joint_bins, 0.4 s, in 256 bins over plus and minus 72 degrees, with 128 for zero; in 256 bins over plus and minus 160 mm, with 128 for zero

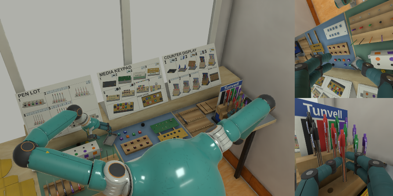R joints 59 102 -119 113 -38 -90 -108, 345 -669 130, 77 -63 2, -63 -77 2, 5, tips 0 -12 145, 12 11 146, -12 11 146. L joints 110 85 -91 117 125 -56 -65, 421 160 235, 1 -50 -86, 34 82 -47, 50, tips 0 34 145, 12 -33 147, -12 -32 146. Torso joints 459. Base. Camera -542 394 1259, 69 -35 -63, -45 -89 0

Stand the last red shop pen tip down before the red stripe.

126 125 128 127 128 126 129 0 128 128 128 128 128 128 128 128 128 128 128 128 128 128 128 128 101 128 128 128 128 128 128 128 128 128 128 128 128 128
